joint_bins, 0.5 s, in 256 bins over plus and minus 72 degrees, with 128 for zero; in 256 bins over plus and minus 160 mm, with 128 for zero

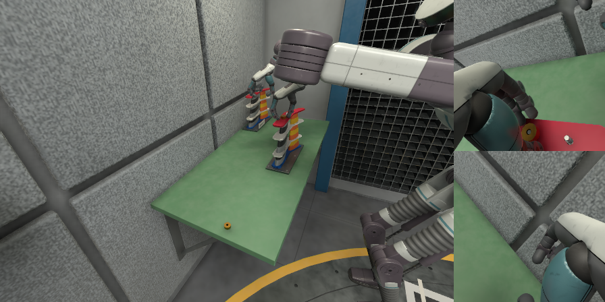R joints 105 65 -65 115 69 -77 38, 713 -298 1124, -1 0 -100, 99 17 -1, 31, tips 24 22 136, 24 94 137, 9 54 93. L joints 130 9 -98 114 70 -101 124, 586 -158 1069, 0 0 -100, -93 -36 0, 34, tips 21 -30 153, 33 -85 154, 9 -85 154. Torso joints 453. Base. Camera 545 826 1422, 29 -82 -49, -95 -29 -8

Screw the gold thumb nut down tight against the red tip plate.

128 128 128 128 128 128 128 67 128 128 128 128 128 128 128 128 128 128 127 128 128 129 127 129 55 128 125 127 128 132 128 128 131 128 128 128 128 128
